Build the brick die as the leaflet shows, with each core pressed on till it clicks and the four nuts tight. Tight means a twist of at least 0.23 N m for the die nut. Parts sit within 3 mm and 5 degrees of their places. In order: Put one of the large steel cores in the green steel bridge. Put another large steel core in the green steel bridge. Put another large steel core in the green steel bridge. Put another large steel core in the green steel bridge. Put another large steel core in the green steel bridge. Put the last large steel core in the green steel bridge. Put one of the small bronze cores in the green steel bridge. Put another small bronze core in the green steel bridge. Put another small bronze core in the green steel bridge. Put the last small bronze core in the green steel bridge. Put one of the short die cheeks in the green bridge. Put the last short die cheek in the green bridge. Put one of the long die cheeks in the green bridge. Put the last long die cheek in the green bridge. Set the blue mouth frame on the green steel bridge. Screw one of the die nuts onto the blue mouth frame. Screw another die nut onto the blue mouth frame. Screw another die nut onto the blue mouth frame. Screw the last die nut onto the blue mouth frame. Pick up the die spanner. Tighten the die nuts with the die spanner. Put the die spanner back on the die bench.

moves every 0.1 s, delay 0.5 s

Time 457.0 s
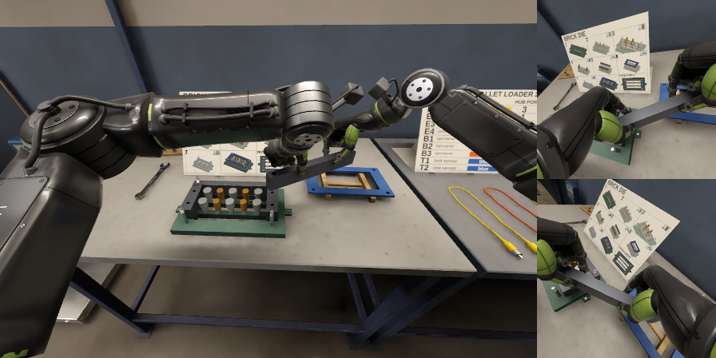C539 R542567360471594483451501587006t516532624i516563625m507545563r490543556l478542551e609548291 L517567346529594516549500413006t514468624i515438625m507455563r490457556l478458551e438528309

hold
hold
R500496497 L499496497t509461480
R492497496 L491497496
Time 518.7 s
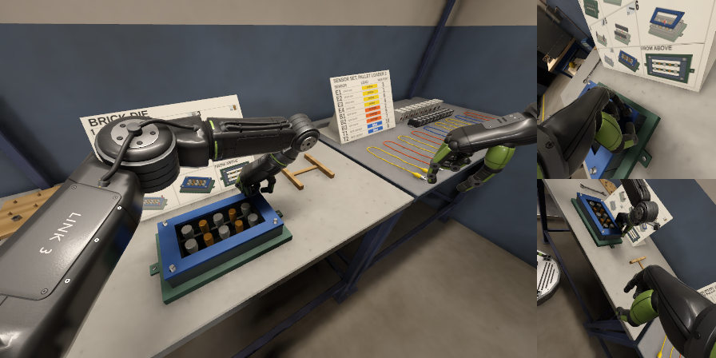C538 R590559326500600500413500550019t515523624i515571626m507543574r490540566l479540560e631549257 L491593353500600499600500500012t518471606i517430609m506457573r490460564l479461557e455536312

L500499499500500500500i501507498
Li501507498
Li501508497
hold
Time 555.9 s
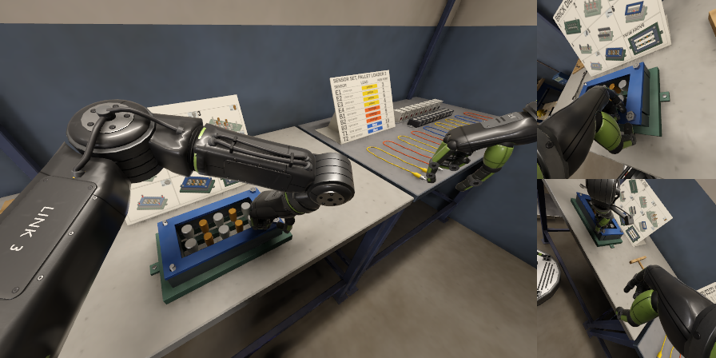C539 R589559326500600500413501550019t515523624i515571626m507543574r490540566l479540560e631549257 L503593325499600499586500450011t517471607i518434608m506457574r490460566l479461559e452530310

L500499499500502499500e501494498
L499499499500510499500i500505500e497490497
L498499499500518500500t501498500i500500499
L499499499500521500500t501501499i501503499
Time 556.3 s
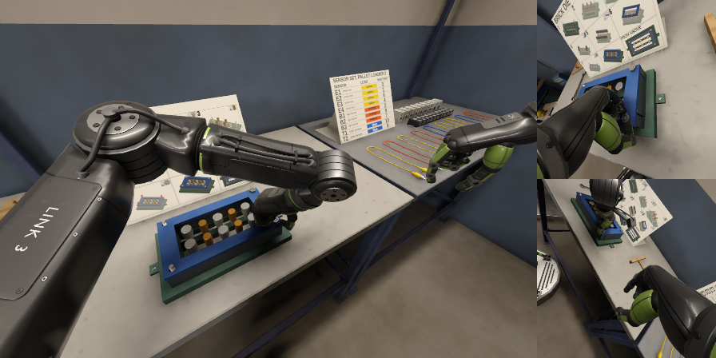C539 R589559326500600500413501550019t515523624i515571626m507543574r490540566l479540560e631549257 L503593326499600499586500449011t517472606i518434608m506457574r490460566l479461559e452530310

L499499499501520500500t501496497i502507497m500500498r500499498l500500499
L499499500501519500500t501490494i502512494m500500497r500500497l500500497
L500499499500494500500t501489494i502513493m500500497r500500497
Lt501487494i502514493m500500497r500500497
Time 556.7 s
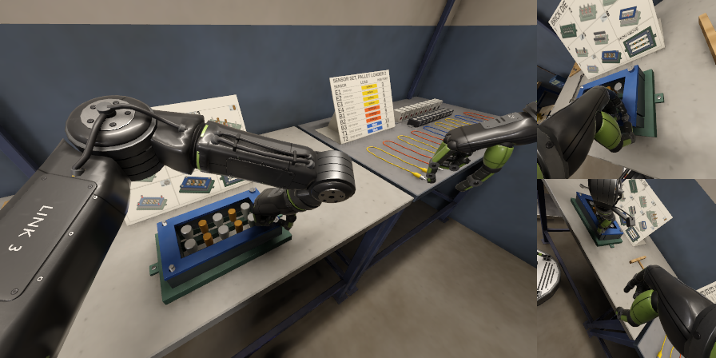C539 R589559326500600500413500550019t515523624i515571626m507543574r490540566l479540560e631549257 L503593326500600499581500441005t517468607i518438608m506457574r490460566l479461559e449527309

Lm500500497r500500497l501499498
Lm500500497r500500497l501499498
Lm500500497r500500497l501499498
Lt501492496i502509496m500500499r500500499l500500499
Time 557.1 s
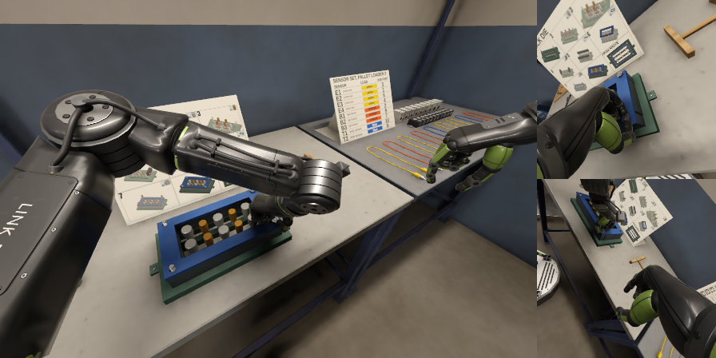C539 R589559326500600500413501550019t515523624i515571626m507543574r490540566l479540560e631549257 L503593326500600500563500422005t518468606i518439607m506456571r490460564l479460557e447527309

Lt500499499i500502499m500500501r500500501l500500501e502494498
L500500498500495499500t500502500i500498500m500500502
L500500498500483499500t500504500i499496500
L500499499500477500500t500504501
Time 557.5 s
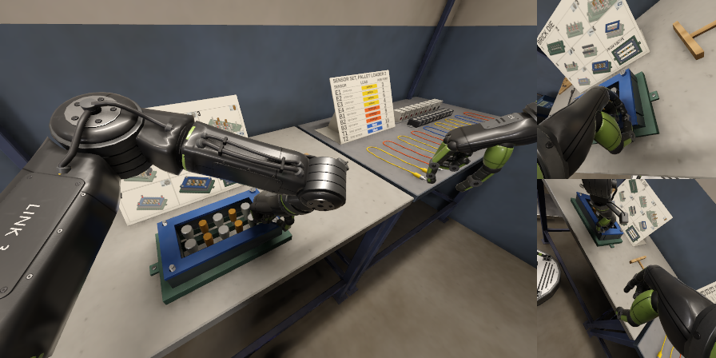C539 R590559326500600500413501550019t515523624i515571626m507543574r490540566l479540560e631549257 L503593326499600499571500430004t518467606i518439608m507456568r490460560l479460554e448527309

L499499499500486500500t500502500
Li500499500
Li500499500
hold
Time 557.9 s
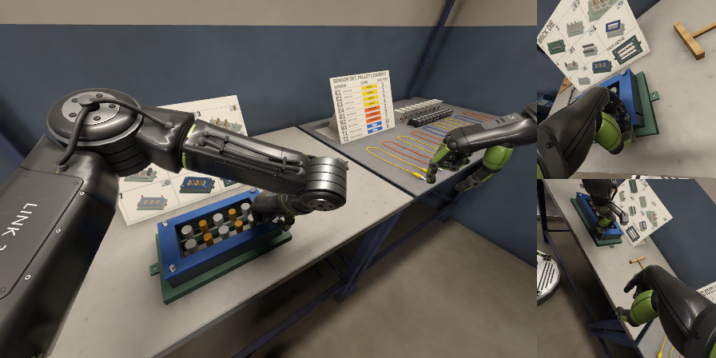C539 R590560326500600500413500550019t515523624i515571626m507543574r490540566l479540560e631549257 L504593326500600500576500435006t518468606i518438608m507456568r490460561l479460555e450527309

hold
hold
hold
L499500500
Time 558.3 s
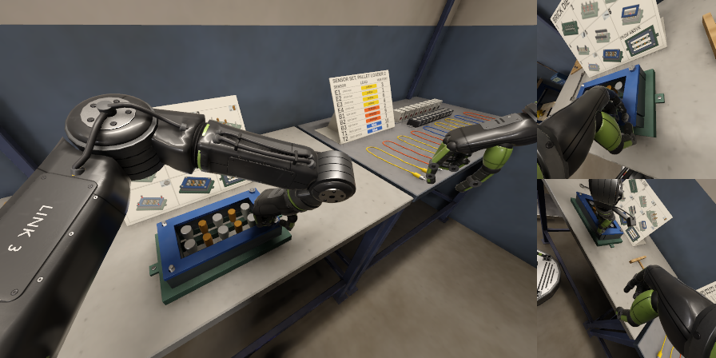C539 R589560326500600500413501550019t515523624i515571626m507543574r490540566l479540560e631549257 L503593326500600499586499449010t518471606i518435608m507456569r490460561l479459555e452528309

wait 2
L499499499t500497500i500503500m500500506r500500505l500501505
L499499499500501501500t500495500i501505500
L499499499500509501500e499491496
L499499500500521500500t500499500i501505500e491486495
L499499500500537500500t500500499i500502499
L499499500499549500500t501494496i501507496m500500497r500500498l500500498
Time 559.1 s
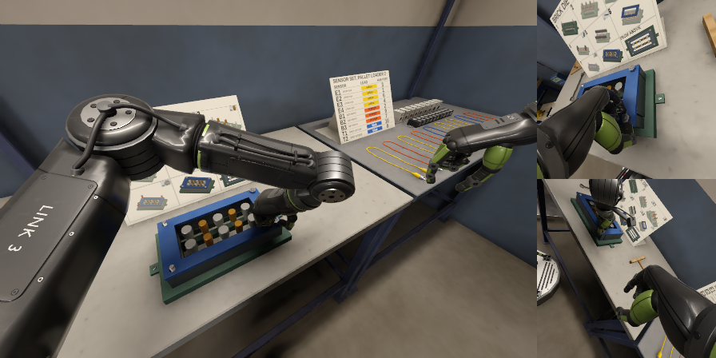C539 R589560326500600500413501550019t515523624i515571626m507543574r490540566l479540560e631549257 L503594326500600499586500449010t518471606i518435607m507456569r490460561l479460555e452528309

L499499499499554499500t501488494i502511493r500500497l501500497
L499499499500556499500t501488494m500500497
L499499500500556500500t501487494i503513493m500500497r500500497l501499497
L499499500500555500500m500500497r500500497e449513491
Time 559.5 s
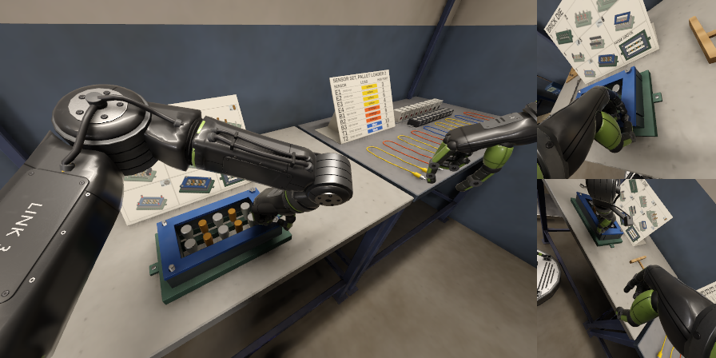C539 R589559326500600500413500550019t515523624i515571626m507543574r490540566l479540560e631549257 L503593326499600499572500431005t518468607i518439608m507457574r490460566l479461560e447524308

L500499500500551499500m500500497l500500498
L500499499500547499500t501487493m500500497r500500497l500500498
L500499499500543499500
L500499499500541499500m500500497r500499497l500499498
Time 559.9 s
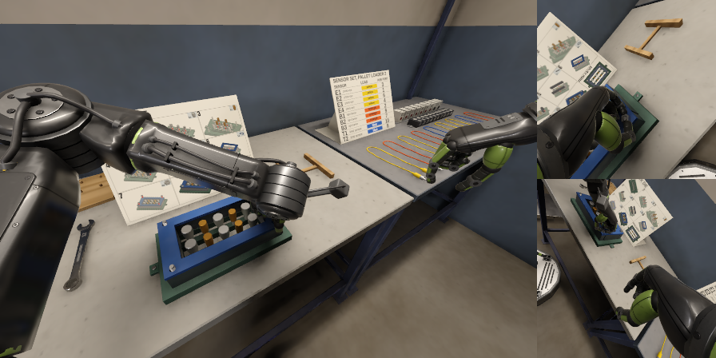C539 R589559326500600500413500550019t515523624i515571626m507543574r490540566l479540560e631549257 L504594326499600499498499400004t518467606i518439607m507456571r490460563l479460557e426527306

L500499499501538500500
L500499499501529500500i499513493m500500497l500499498
L500499499500514499500m500499498r499499499e499505501
hold
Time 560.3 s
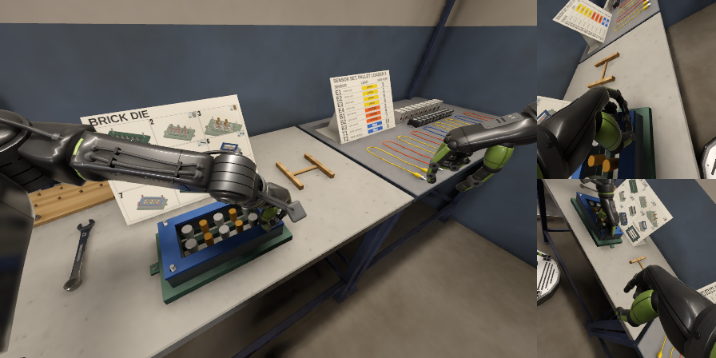C539 R590559326500600500413501550019t515523624i515571626m507543574r490540566l479540560e631549257 L504593327499600499430498428004t518467606i522440607m507456567r490460560l479460554e410533302

hold
L500499499501500501500t502487493i499513492m500499499r500499499l500500499
hold
hold
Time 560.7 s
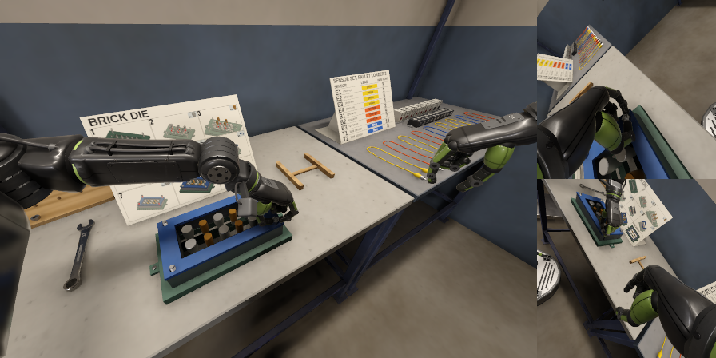C539 R590559326500600500413501550019t515523624i515571626m507543574r490540566l479540560e631549257 L504593327500600499405499468004t518467606i522440608m507456564r490459557l478459552e408538303

L499499500500500500500
hold
hold
hold
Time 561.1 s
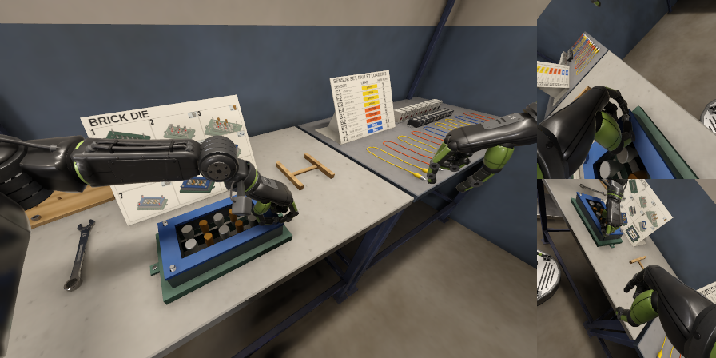C539 R590559326500600500413501550019t515523624i515571626m507543574r490540566l479540560e632549257 L504593326500600499405500470005t517467606i520440608m507455563r490458556l478458551e408538303

Lt501492496i501508496
Lt500499499i500502499
Lt500502500i500498500
Lt500504500i500496500
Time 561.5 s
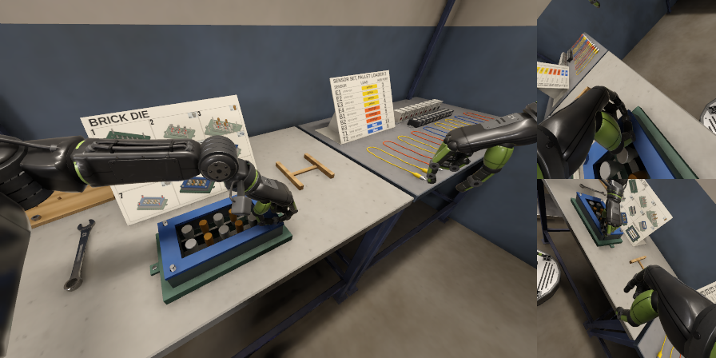C539 R590560326500600500413501550019t515523624i515571626m507543574r490540566l479540560e631549257 L504593327500600499405500470005t518468606i518440608m507455562r490458556l478458551e408538303

Lt500506502i500493500m500501502r500501501l500501501
Lt499506502i499495500m500502506r500503503
Lt499502500m500502507r500501506l501502505
Lt499500499m500501507r500501505l501501504
L499498499t499499498m500500506
L499495499t500499499r500500502l500500502
L499490499r500500502
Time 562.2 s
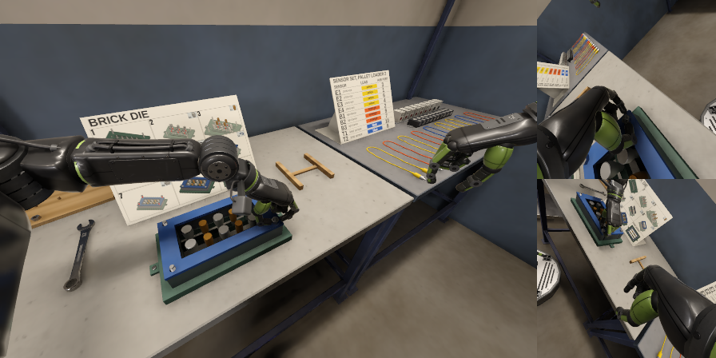C539 R590560326500600500413501550019t515523624i515571626m507543574r490540566l479540560e631549257 L504593327500600499405500470013t518473608i518434608m507456565r490459557l478459552e407538303

L499485499r500500502l500500502
L499479499m500500501r500500502
L499472499r500500502l501500502
L499471499
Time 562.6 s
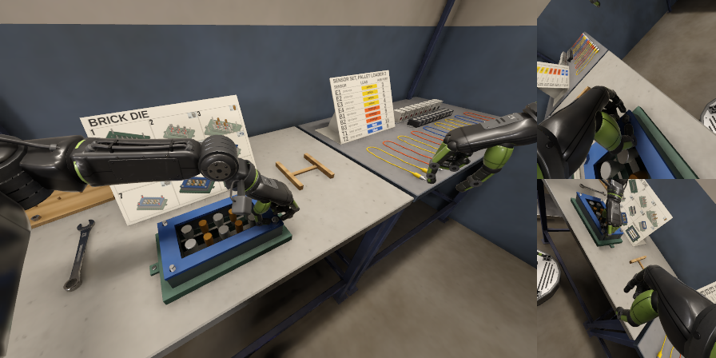C539 R590560326500600500413501550019t515523624i515571626m507543574r490540566l479540560e631549257 L504592327500600499405500470013t517473606i517433608m507457573r490460562l478460556e407538303

L499478499
L499486499l500500501e503490498
L500493499e502493499
Le502498500
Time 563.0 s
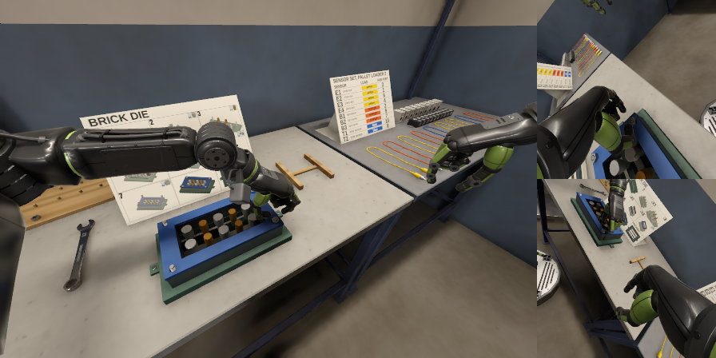C539 R590560326500600500413501550019t515523624i515571626m507543574r490540566l479540560e631549257 L504584327500600499405500470013t517473606i517433608m507457574r490460565l478461558e407535302

L499500499
hold
hold
hold
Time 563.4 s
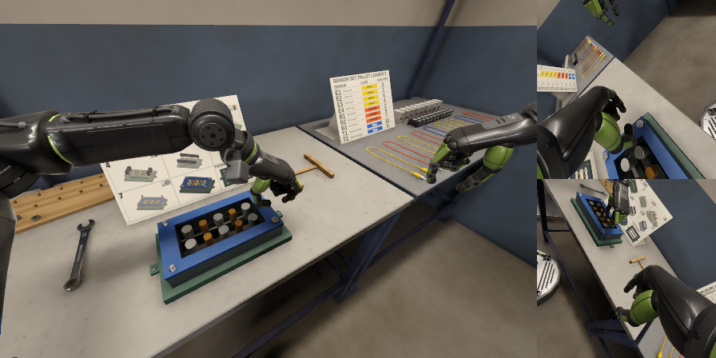C539 R590560326500600500413500550019t515523624i515571626m507543574r490540566l479540560e631549257 L504577327500600499405500470013t517473606i517433608m507457574r490460566l479461559e408531301

B497504500
B492514500
B486525500
B480536499
B474544499
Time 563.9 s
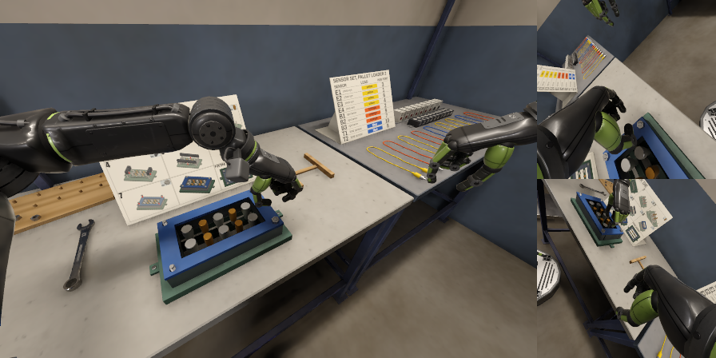C539 R590559326500600500413501550019t515523624i515571626m507543574r490540566l479540560e631549257 L504577327500600499405500470013t517473606i517433608m507457574r490460566l479461559e408531301

B471550499
B469553500
B469554499
B470552499
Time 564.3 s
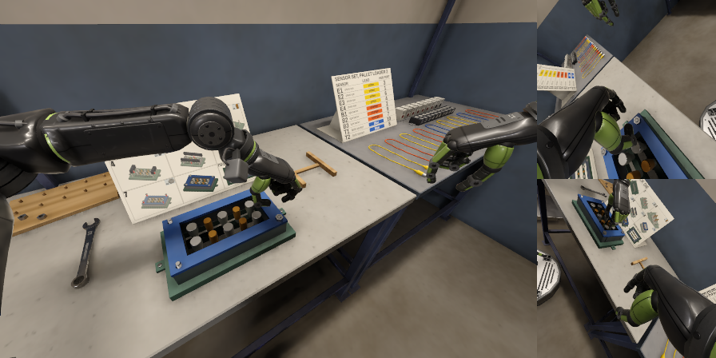C539 R589560326500600499413500550019t515523624i515571626m507543574r490540566l479540560e627549255 L503577326499600499405499470013t517473606i517433608m507457574r490460566l479461559e403531298

B472548499
B476541500
B481534500
B487523500
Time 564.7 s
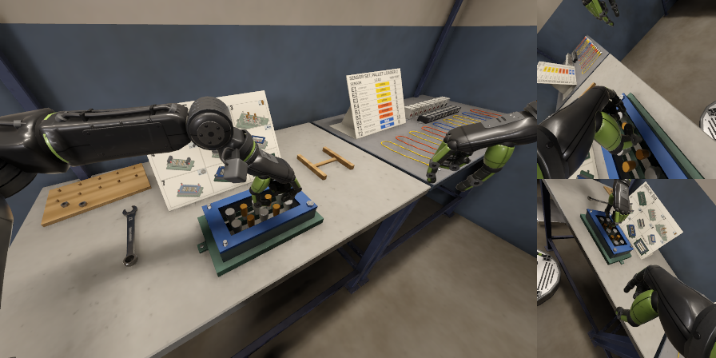C539 R589559326500600500413501550019t515523624i515571626m507543574r490540566l479540560e628549255 L504577326500600499405500470013t517473606i517433608m507457574r490460566l479461559e405531299

L502500501500500501500 B493512500
hold
hold
hold
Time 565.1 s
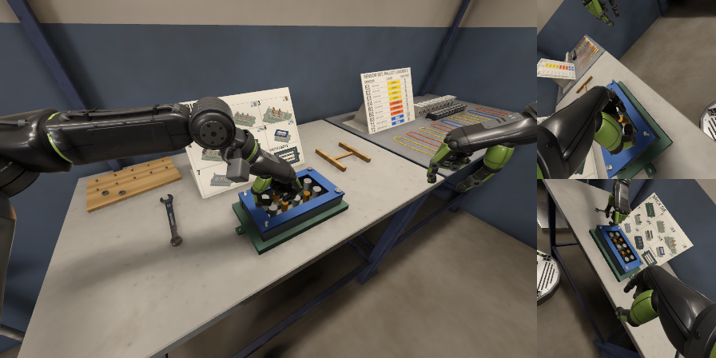C538 R590559326501600500413501550019t515523624i515571626m507543574r490540566l479540560e631549257 L505577327500600499405500470013t517473606i517433608m507457574r490460566l479461559e408531301

hold
hold
hold
hold
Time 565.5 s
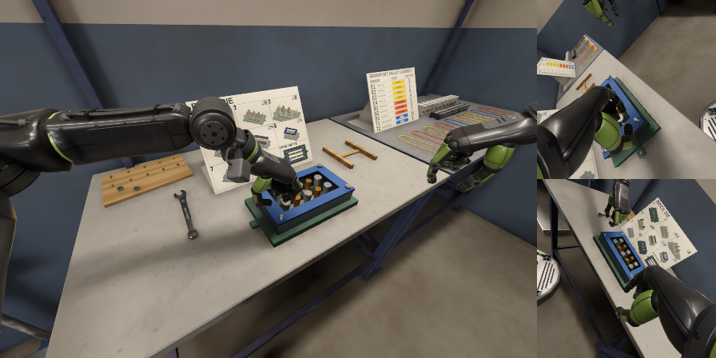C538 R590559326501600500413501550019t515523624i515571626m507543574r490540566l479540560e632549257 L505577327499600499405499470013t517473606i517433608m507457574r490460566l479461559e409531301

hold
L488499503t500502500i500499499
L473499508500499500500
L456499513500495500500i500499500
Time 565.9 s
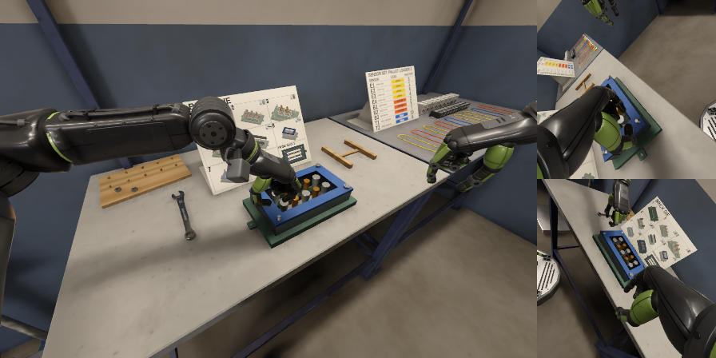C539 R590559326500600500413501550019t515523624i515571626m507543574r490540566l479540560e631549257 L504577327499600499405499470013t517473606i517433608m507457574r490460566l479461559e408531301

L444499517500492500500e464510477
L438499520500491500500e464509473
L436499522500491500500e467510472
L436499521500491500500e472510473
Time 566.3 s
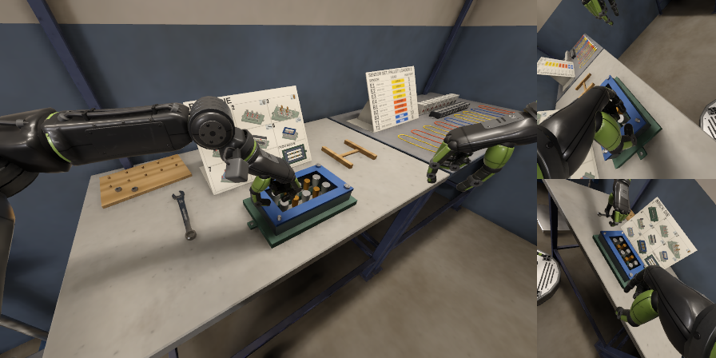C539 R590559326500600500413500550019t515523624i515571626m507543574r490540566l479540560e631549257 L501577328499600499405499470014t517473606i517433608m507457574r490460566l479461559e404532299

L436499521500490500500
L436499521500490500500
L436500521500491501500
L435500521500491501500e488506483
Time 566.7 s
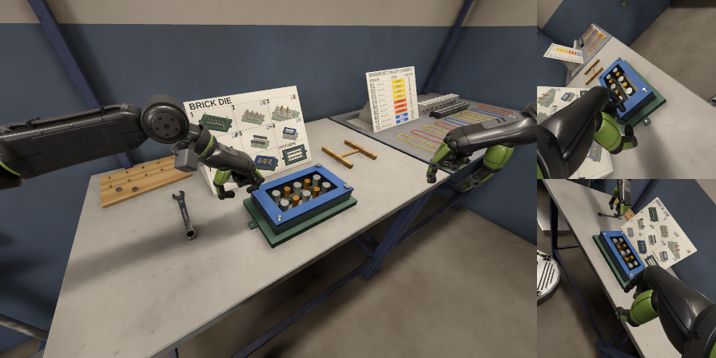C539 R590559326500600500413500550019t515523624i515571626m507543574r490540566l479540560e631549257 L477577336500600499409500459015t517474606i517432608m507457574r490460566l479461559e389537287

L435499521500490500500e491503486
L436498520500490500500e494503491
L437499520501490501500e496503494
L436499521501490501500e500501501
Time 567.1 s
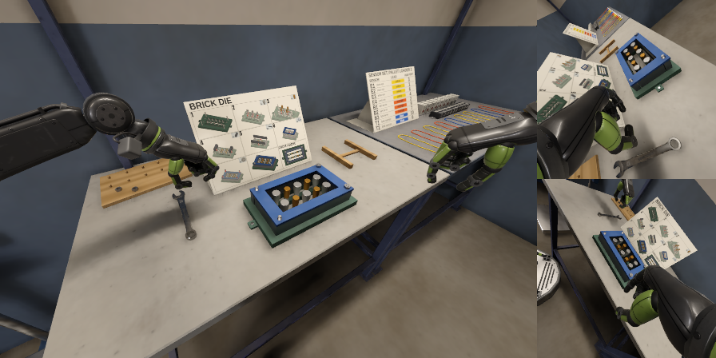C539 R590559326500600500413500550019t515523624i515571626m507543574r490540566l479540560e631549257 L449577346501600499416500446015t517474606i517432608m507457574r490460566l479461559e379542277

L436500521500491501500
L437500521500491501500
L439503521500490500500
L445517518501490500500
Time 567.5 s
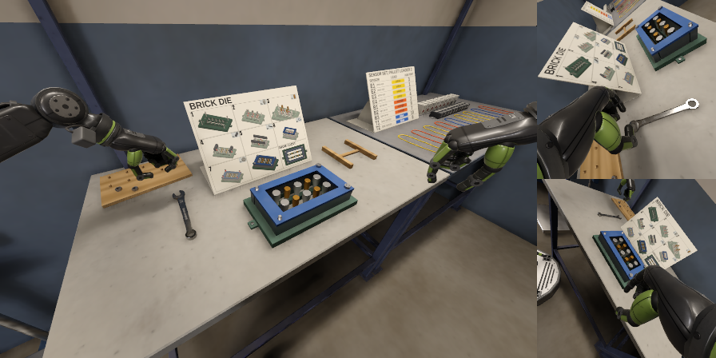C539 R590559326500600500413501550019t515523624i515571626m507543574r490540566l479540560e632549257 L420577355501600499425500434015t517474606i517432608m507457574r490460566l479461559e377544272

L454533515501491501500
L470543510500491502500e505513509
L488545504500493501500
L497537501501496501500
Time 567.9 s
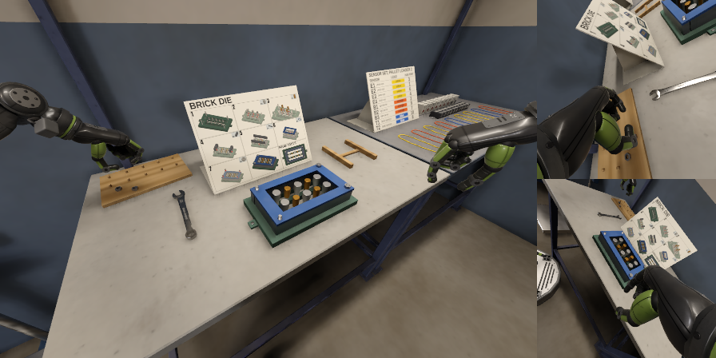C539 R590559326500600500413501550019t515523624i515571626m507543574r490540566l479540560e632549257 L392577365501600499435500424015t517474606i517432608m507457574r490460566l479461559e380544278

L500524500
L501510499
L501502499500500500500
R500499499
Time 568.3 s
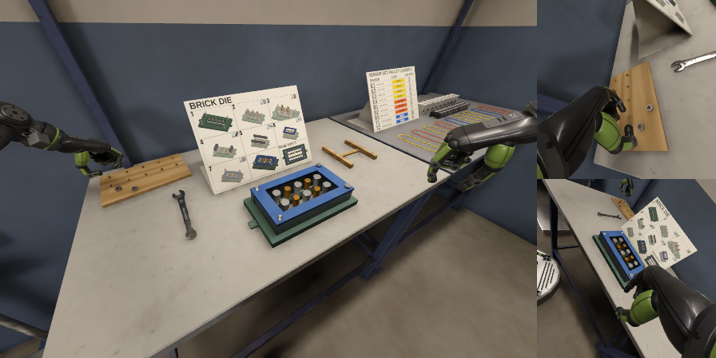C539 R590559326501600500413501550019t515523624i515571626m507543574r490540566l479540560e632549257 L375592371501600499446500416015t517474606i517432608m507457574r490460566l479461560e382550281

hold
hold
hold
L501499499
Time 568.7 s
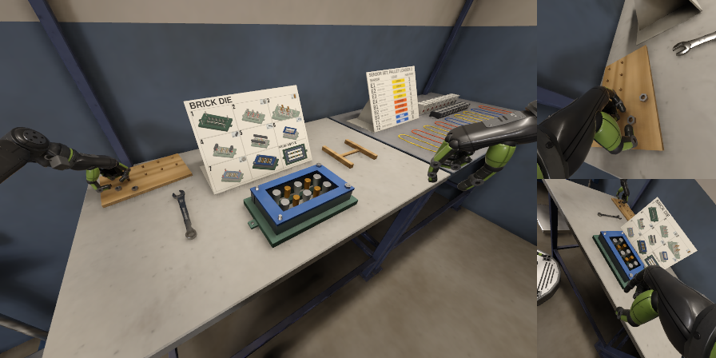C539 R590559326500600500413501550019t515523624i515571626m507543574r490540566l479540560e632549257 L375602371501600500448500415015t517474606i517432608m507457574r490460566l479461560e381553281

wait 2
L501504499500496500500
L500509499500492500500
L499510499500494500500
L500508499
L501505499
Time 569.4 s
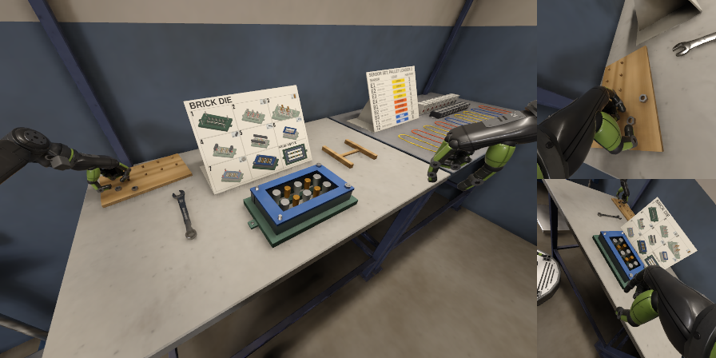C539 R590559326500600500413501550019t515523624i515571626m507543574r490540566l479540560e632549257 L375602371501600500448500414015t517474606i517432608m507457574r490460566l479461560e381553281

L500502499
L500501499
hold
hold
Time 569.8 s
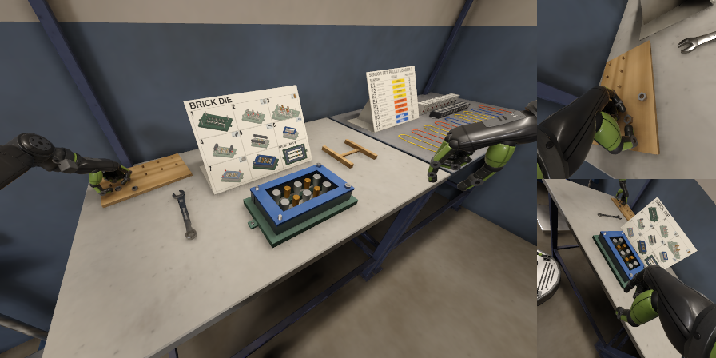C539 R590559326500600500413501550019t515523624i515571626m507543574r490540566l479540560e632549257 L375606371501600500455500411015t517474606i517432608m507457574r490460566l479461560e380554279

Lt500495500i500505500
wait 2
Li500504501
Li500504501
Lt500498500i500504500
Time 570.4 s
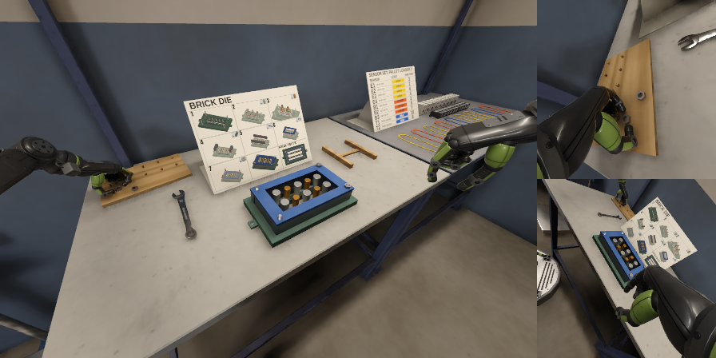C539 R590559326500600500413501550019t515523624i515571626m507543574r490540566l479540560e632549257 L375607371501600500455500411015t517474606i517432607m507457574r490460566l479461560e380555279

Lt500497500i500505500
Lt500499499i500502499
Lt501496498i501504498m500500497r500499498l500500498
Lt501492496i501507496r500500497
L500499498i501508496m500500497r500500497l501500497
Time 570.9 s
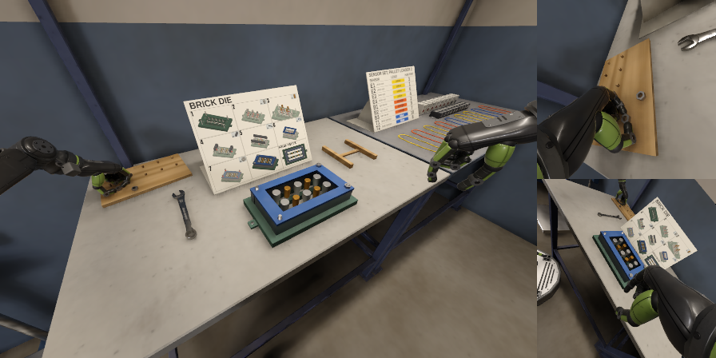C539 R590559326500600500413501550019t515523624i515571626m507543574r490540566l479540560e631549257 L375606371501600500455500411007t517469606i518439608m507457574r490460566l479461560e380555279

L500496498t501491496i502509496m500500497r500500497
L500489499m500500497r500500497l501499498
L500478499500499500500m500500497r500500497l501500498
L502465498500495500500m500500497r500500497l500500498
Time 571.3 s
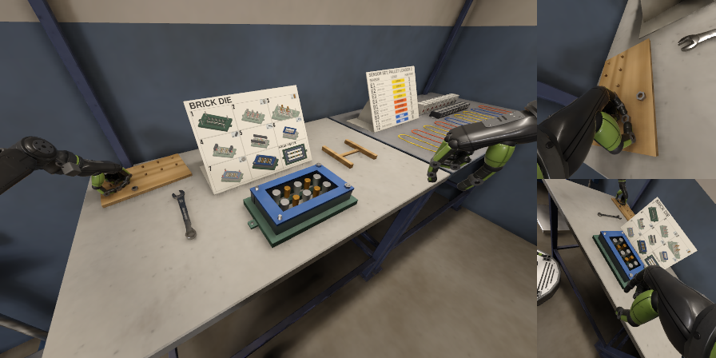C539 R590559326500600500413501550019t515523624i515571626m507543574r490540566l479540560e632549257 L375607371501600500455500411005t518468606i518440607m507457573r490460565l478461558e380555279

L506450497501488500500e493478489
L518447494500484501500m500500497r500499497l500500498e492476482
L536456488500483500500e491478479
L549473483500482500500e492486481
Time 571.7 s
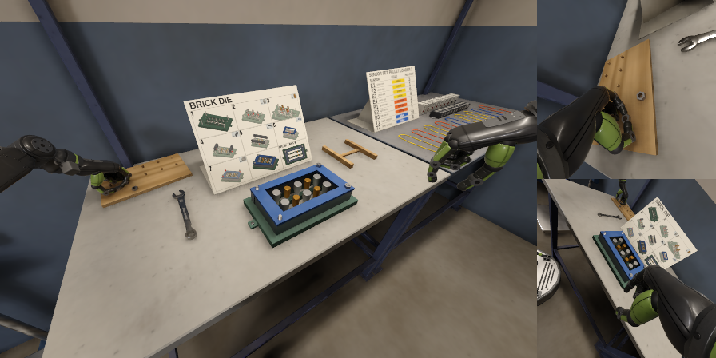C539 R590559326501600500413501550019t515523624i515571626m507543574r490540566l479540560e632549257 L375604371501600500455500411004t518468606i519440608m507457569r490460561l479460556e380553278

L557485481500482500500i501510495m500499498r499499499l500499499
L562495480500482499500
L563499480500481499500
L564499480500481499500m500499499r500498499l500499499
